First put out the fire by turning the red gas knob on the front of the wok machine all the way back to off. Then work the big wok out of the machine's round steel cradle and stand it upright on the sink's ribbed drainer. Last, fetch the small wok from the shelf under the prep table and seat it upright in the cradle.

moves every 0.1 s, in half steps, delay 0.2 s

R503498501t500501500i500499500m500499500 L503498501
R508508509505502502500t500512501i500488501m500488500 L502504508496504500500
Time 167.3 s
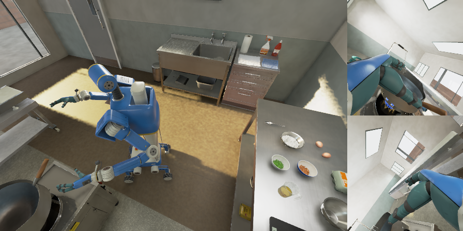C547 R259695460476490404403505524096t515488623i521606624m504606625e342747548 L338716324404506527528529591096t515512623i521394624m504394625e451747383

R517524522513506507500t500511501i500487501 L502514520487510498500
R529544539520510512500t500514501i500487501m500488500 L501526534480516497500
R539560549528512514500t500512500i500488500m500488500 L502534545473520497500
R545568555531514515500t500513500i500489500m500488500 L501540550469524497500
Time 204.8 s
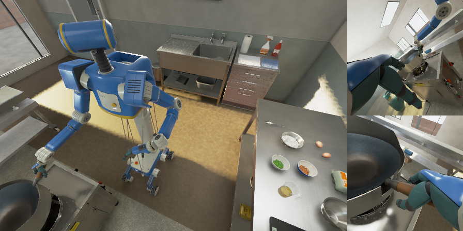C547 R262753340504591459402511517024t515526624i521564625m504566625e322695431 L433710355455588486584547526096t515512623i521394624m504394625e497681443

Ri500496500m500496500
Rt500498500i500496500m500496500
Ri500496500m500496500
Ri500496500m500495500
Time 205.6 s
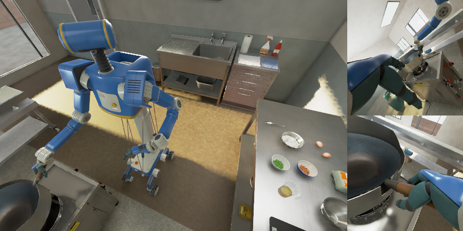C547 R262753340504591459402511517018t515524624i521557625m504556625e322695431 L433710355455588486584547526096t515512623i521394624m504394625e497681443

Rt501511498i499493498m500498499
Rt500507500i500495500m500498500
Rt500506500
Rt499503501i500503501
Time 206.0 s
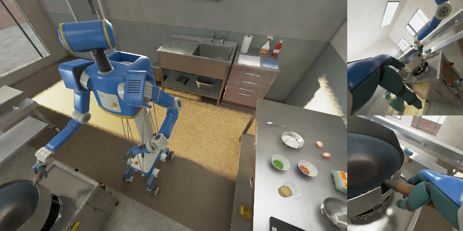C547 R262753340504591459402511517010t516528624i521556625m504551625e322695431 L433710355455588486584547526096t515512623i521394624m504394625e497681443

Rt500507498i500496498m500498499
Rt502521492i499485493m500494496
Rt504532484i498476487m501489493
Rt503527487i498479489
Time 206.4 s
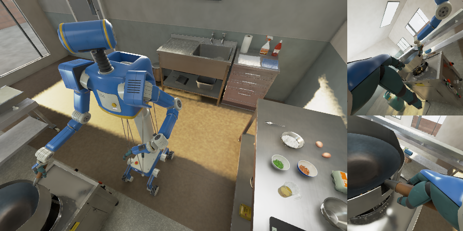C547 R262753340503591459402511517002t515535623i521554625m504550625e322695431 L433710355455588486584547526096t515512623i521394624m504394625e497681443

Rt503524488i497478488
Rt503522489
Rt503523489i498476487m500493497
Ri497475487
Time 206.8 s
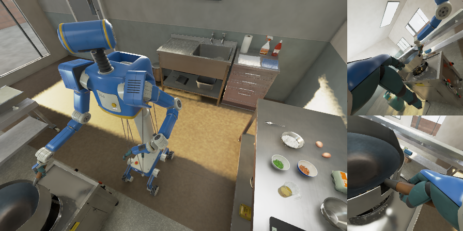C547 R262753341503591459402511517000t516543620i521551623m505544621e322695431 L433710355455588486584547526096t515512623i521394624m504394625e497681443

Rt503524488
Rt503525487i497474486m500493496
hold
R502492499i497473485m500493496
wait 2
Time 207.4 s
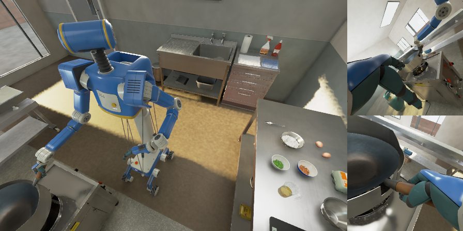C547 R262753341503591460402511518000t516543621i521550624m505542621e322695431 L433710355455588486584547526096t515512623i521394624m504394625e497681443

hold
R503482501502498499500e490496506
R503468501503498498500
R501454502505498497500
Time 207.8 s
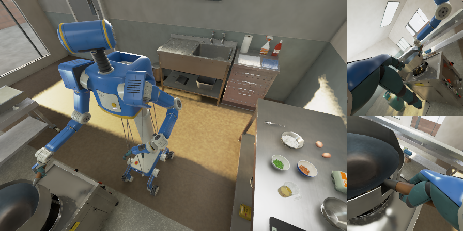C547 R262753340503591460402511518000t516543621i521550625m505541621e322695431 L433710355455588486584547526096t515512623i521394624m504394625e497681443

R499446503505498497500
R499434503507498496500
R501428502507498496500t503526488i497472484
R500424500507498496500
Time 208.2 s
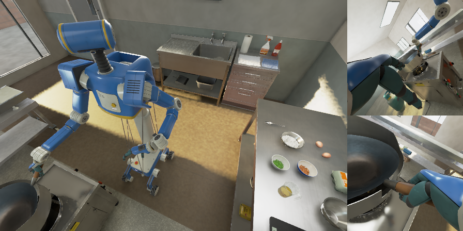C547 R262745340505594465402512518000t516543621i521550625m505541621e319693429 L432710354455588486584547526096t515512623i521394624m504394625e497681443

R498422497507498496500
R498420497506498499500
R498420497504498500500t503527487i498473485
R496418497503500498500
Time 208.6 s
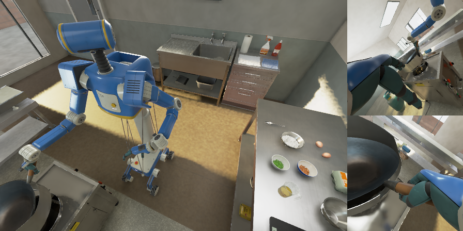C547 R261733340511597476403516519000t516542621i521550625m505540621e314689423 L432710354455588486584547526096t515512623i521394624m504394625e497681443

R498420497502500499500
R499428498498500501500t504526487i498471483m500495497
R500442500495500503500
R501462502
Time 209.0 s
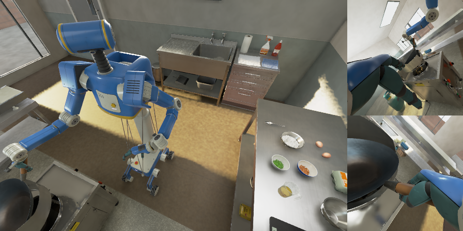C547 R261721340515598487404518520000t516542621i520551625m505540621e311685418 L432710354455588486584547526096t515512623i521394624m504394625e497681443

R504478503
R504486503
R504486503483500507500
R504488503480500509500
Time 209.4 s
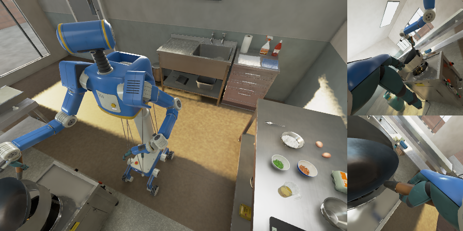C547 R260715340517598491404518521000t516542621i520550625m505540621e309682415 L432710354455588486584547526096t515512623i521394624m504394625e497681443

R504488503480500509500
R504488503482500508500
R504488503483500507500
hold
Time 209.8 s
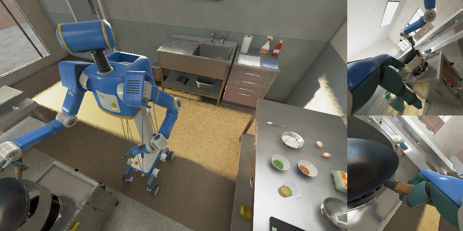C547 R260715339515598488404517521000t516542621i520550625m505540621e310683416 L432710354455588486584547526096t515512623i521394624m504394625e497681443

R502486503483500507500
Rt503525488i498471482
hold
R508482509
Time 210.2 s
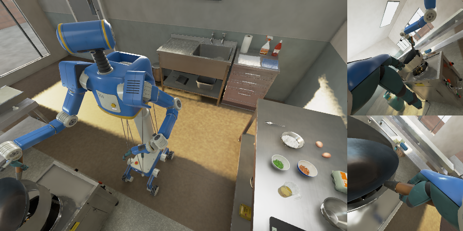C547 R260715339515598487404517520000t516542621i520550625m505540621e310684417 L432710354455588487584547526096t515512623i521394624m504394625e497681443

R511476519485502506500e495506512
R516468532e496510521
R521462546e499516531
R527460552485502506500
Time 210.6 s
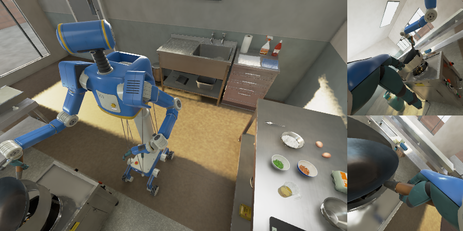C547 R261714341515598487404517521000t515542621i520550624m505540621e309684419 L432710354455588487584547526096t515512623i521394624m504394625e497681443

R528458553
R527456552486502508500i498472484
R525454553486502508500i498471483
R525450553482502508500
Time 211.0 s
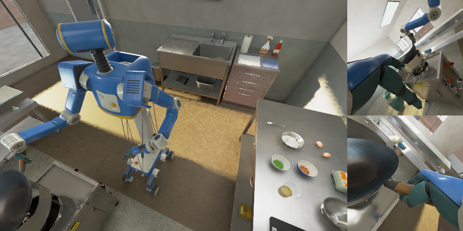C547 R265708351514598487404517522000t515542621i520550624m505540621e310688426 L432710354455588486584547526096t515512623i521394624m504394625e497681443

R526444554474502510500
R527438556468500513500
R531434559465500515500
R527438552465500515500
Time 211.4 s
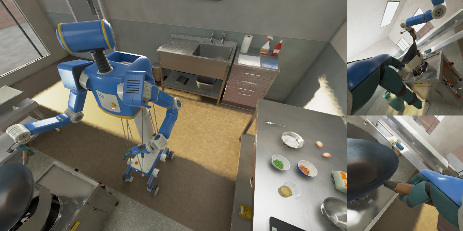C547 R269700360512598482404516523000t515542621i520550625m505540621e312691434 L432710354455588487584547526096t515512623i521394624m504394625e497681443

R523452540463500516500
R515472519463500516500
R507492501463500516500e525512536
R502504487465500515500e524510530
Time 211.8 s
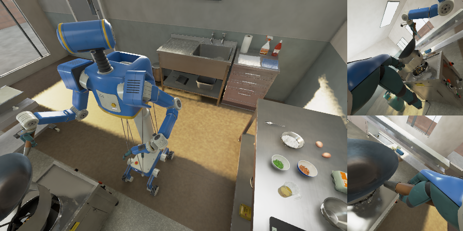C547 R273692368507595470403513521000t515542621i520550625m505540621e315693441 L432710355455588486584547526096t515512623i521394624m504394625e497681443

R498510485468500513500e526508526
R501504490472500511500e529504518
R503496498476500511500e521502513
R506492503t503524489
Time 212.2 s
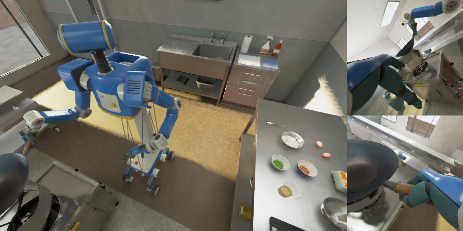C547 R272695365502590457403511520000t515542621i520550625m505539621e319696447 L432710354455588487584547526096t515512623i521394624m504394625e497681443

R506490506
hold
hold
R504488503482500508500 B500499497
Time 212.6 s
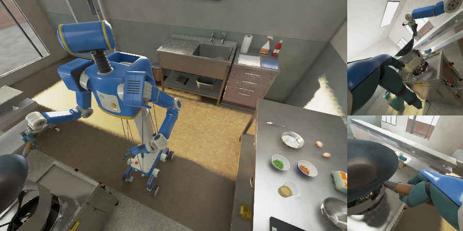C547 R272695365501589455402510520000t515541621i520550625m505539621e320697448 L432710354455588486584547526096t515512623i521394624m504394625e497682443

B499496493
B498492487
B498488482
B497484477
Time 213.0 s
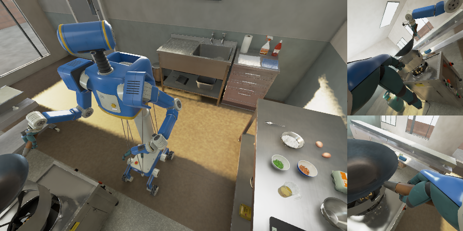C547 R271695367499589455403510521000t515541621i520550625m505539621e318697451 L431710354455588487585547525096t515512623i521394624m504394625e496682442

B496481472
Ri498470481 B495478467
B495475462
B494472457
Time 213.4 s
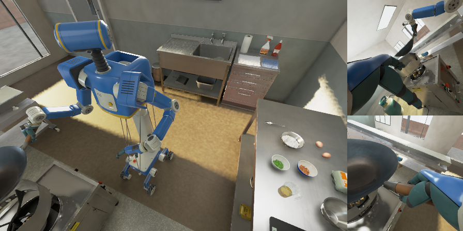C547 R259695383496589455404510528000t515541621i520550625m505539621e313697464 L417710357454588491586547518096t515512623i521394624m504394625e489682439

B493469452
B492466448
B492464444
R500488509484500509500 B491462440
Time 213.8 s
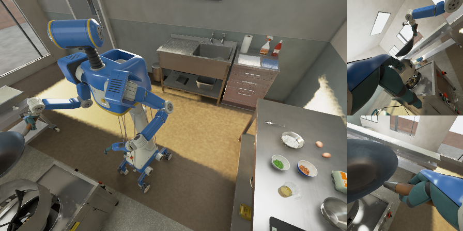C547 R242695411490589456409510541000t515541621i520549624m505539621e305697486 L395710365453588497588547506096t515512623i521394624m504394625e476682436

R502488508484500509500 B490459436
B490456433
B489454430
B488452427
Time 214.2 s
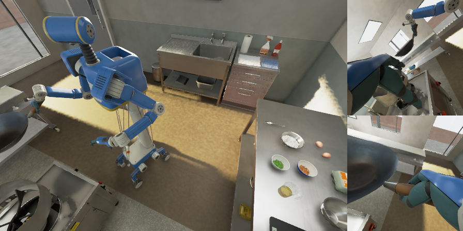C547 R224695455482589458418510557000t515541621i520549624m505539621e301697516 L366710380453588506588547490096t515512623i521394624m504394625e459682435

B488452425
B487450421
B487449420
R508488502489500513500 B487447418
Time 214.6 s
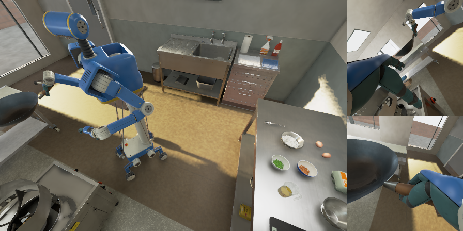C547 R215695503474589463431510572000t515541621i520549624m505539621e302697544 L339710402456588515584547473096t515512623i521394624m504394625e444682437

R508488502 B487447418
R507488501 B486446416
Rt502524490 B485445415
B486445415
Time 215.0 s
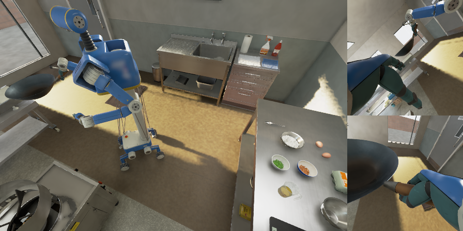C547 R219695573465589471454511588000t515541621i520549624m505539621e316697593 L310710441462588527573547450096t515512623i521394624m504394625e417682446

B486445415
B486445415
R508488498496500518500 B486446416
R509486495496500518500 B486447417
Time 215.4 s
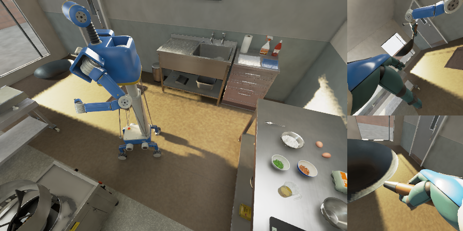C547 R240695635459589481479511597000t515541622i520549624m505539621e338697628 L293710484470588536557547433096t515512623i521394624m504394625e399682461

B486447417
B487448419
B487449421
B488450424
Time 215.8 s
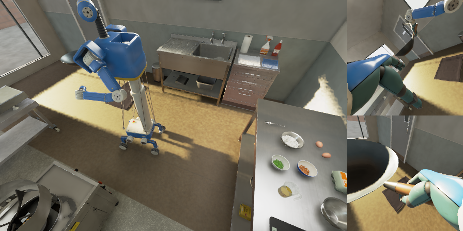C547 R275695687455589491504512599000t515541622i520549624m505539621e368697656 L288710528480588542539547420096t515512623i521394624m504394625e385682478

R505488493503500517500 B488452426
B489454428
B489456431
R502484492511498515500 B490458435
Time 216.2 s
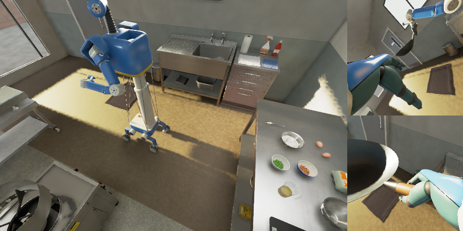C547 R318696726454589501527513595000t515541622i520549624m505539621e400697673 L294710568490588546519547414096t515512623i521394624m504394625e376682497

R501484490511498515500 B491460439
B491463443
R500486491509500516500 B492466447
R501486490509500516500 B493469452
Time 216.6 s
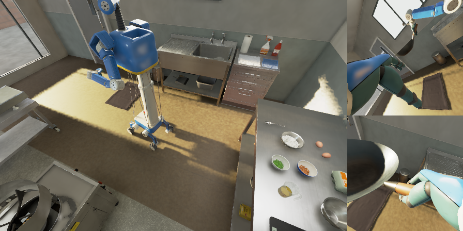C547 R360695750456589510545512588000t515541622i520549624m505539621e430697683 L306710599499588547502547412096t515512623i521394624m504394625e372682514

R500486491512500514500 B494471456
B494474461
Rt502524490i498469480 B495477465
B496481470
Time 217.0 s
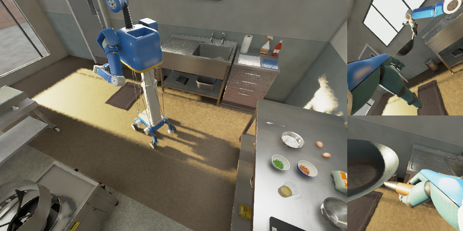C547 R394695762457589516558513581000t515541622i520549624m505539621e451697685 L318710621506588546489547412096t515512623i521394624m504394625e372682526

R498486492515498510500 B497484475
B498487481
B498491486
B499495491
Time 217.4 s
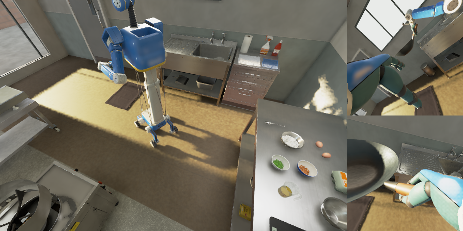C547 R415695767459589520564512576000t515541622i520549624m505539621e464697686 L327710633510588546482547414096t515512623i521394624m504394625e372682533

B500498496
R497486490518500511500 B504500495
B510502489
R500490496517500509500 B518504479
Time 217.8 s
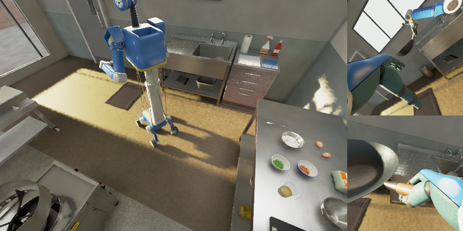C547 R420695768460589521566512574000t515541622i520549624m505539620e467697686 L330710636511588546480547414096t515512623i521394624m504394625e372682535

R498492501 B526506470
Ri497469479 B534507462
B540508455
R496490500515502510500 B546509447
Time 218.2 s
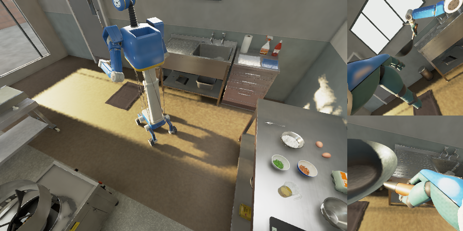C547 R425695773462589525571510570000t515541622i520549624m505539620e465697688 L325710648514588545473547416096t515512623i521394624m504394625e357682547

R500490496 B553510440
Ri497470480 B557511435
B561511430
B564511426
